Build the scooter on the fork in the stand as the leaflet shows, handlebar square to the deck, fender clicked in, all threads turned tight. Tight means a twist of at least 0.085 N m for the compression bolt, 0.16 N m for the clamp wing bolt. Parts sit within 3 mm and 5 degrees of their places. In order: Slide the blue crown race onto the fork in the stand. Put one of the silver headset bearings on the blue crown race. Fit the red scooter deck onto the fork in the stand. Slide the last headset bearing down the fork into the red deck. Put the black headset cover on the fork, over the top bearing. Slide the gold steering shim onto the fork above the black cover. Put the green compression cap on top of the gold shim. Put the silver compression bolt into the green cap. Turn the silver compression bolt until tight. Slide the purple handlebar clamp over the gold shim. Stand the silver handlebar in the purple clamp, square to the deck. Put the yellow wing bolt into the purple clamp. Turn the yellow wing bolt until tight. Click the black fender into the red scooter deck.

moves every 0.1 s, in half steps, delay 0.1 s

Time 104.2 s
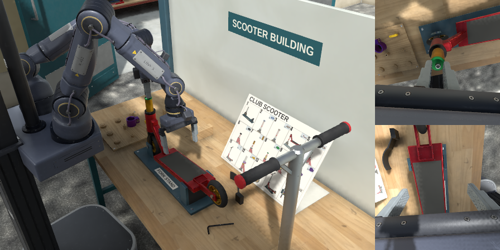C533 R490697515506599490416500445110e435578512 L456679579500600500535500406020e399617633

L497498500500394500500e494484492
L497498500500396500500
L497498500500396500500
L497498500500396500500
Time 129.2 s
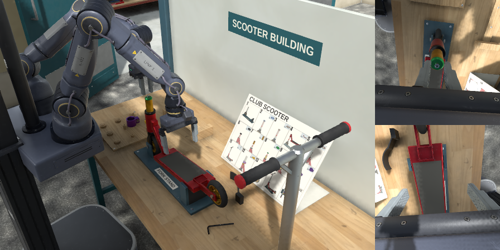C533 R490697515506599490416500445110e435579512 L455675581500600499582500557024e395606629

L452508576500486500500e453482563
L452534579500474500500e455490562
L454552577500466500500e460496556
L458560573501462501500e466502547
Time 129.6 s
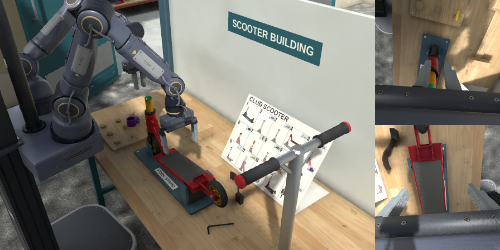C533 R490696515506599490416500445110e435578512 L446678597501600499573500568024e385602642

L458562573501462501500
L458564573501462501536
L459568572500462500500
L461574570500462500500
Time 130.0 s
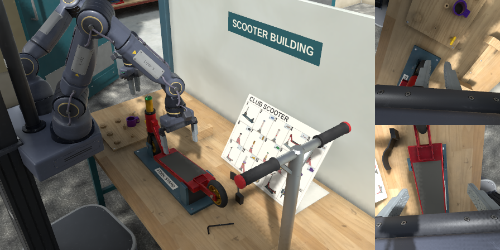C533 R490696515506599490416500445110e436579512 L437693613500600500551500586024e378603651

L462580566500466500500
L463584564500466500500e489528534
L465584563500466500500e492534534
L463588564500466500500
